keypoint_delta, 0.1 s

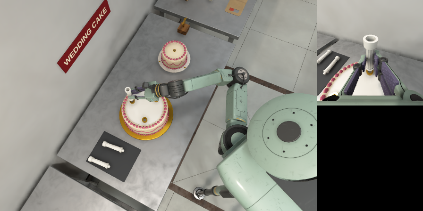R -178 1088 485, -88 46 10, 10 -1 99, 19. Base. Camera 2097, -4 93 36, 100 4 0

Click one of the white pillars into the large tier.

R500502500502500519498501481 B500500500
